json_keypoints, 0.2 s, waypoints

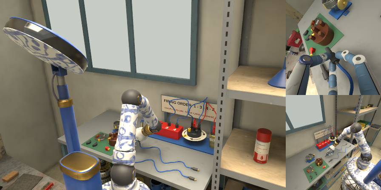R 461 241 72, 9 77 -63, 25 -63 -74, 14, tips 0 -15 145, 14 6 145, -14 6 145. Base. Camera -582 -553 879, 78 52 -36, 53 -84 -5
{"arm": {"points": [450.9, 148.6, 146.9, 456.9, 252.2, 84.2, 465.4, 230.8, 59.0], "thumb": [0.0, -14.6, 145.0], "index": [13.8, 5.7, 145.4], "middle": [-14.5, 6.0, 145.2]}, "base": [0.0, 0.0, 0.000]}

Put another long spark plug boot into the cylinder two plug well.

{"arm": {"points": [464.1, 147.9, 181.6, 475.1, 238.9, 103.5, 484.1, 225.4, 91.6], "thumb": [0.0, -6.5, 141.0], "index": [0.3, -0.1, 138.5], "middle": [-1.2, 0.3, 138.6]}}
